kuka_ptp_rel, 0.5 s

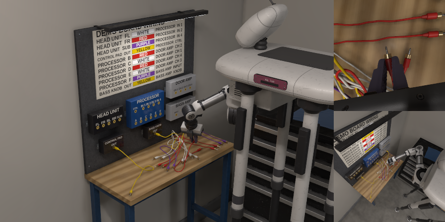R joints 69 98 -116 122 61 -78 128, 654 -174 58, 16 -39 -91, -93 -38 0, 11. Torso joints 669. Camera -781 1483 1117, 65 -66 -38, -71 -71 0

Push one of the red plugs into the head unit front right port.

PTP_REL {A1 -8.96, A2 5.20, A3 10.95, A4 5.37, A5 11.45, A6 -7.95, A7 3.50}
GRIP(0.1)
SET_torso({t1 3.0})
